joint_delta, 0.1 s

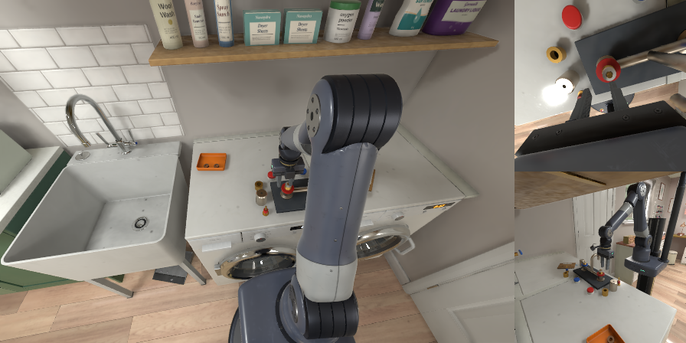R joints 6 32 97 0 52 -4, 467 -46 123, 0 0 -100, -5 -100 0, 36. Torso joints 548. Camera 18 140 722, 66 -11 -75, -17 -99 0

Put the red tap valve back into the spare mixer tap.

R450492557501452549500
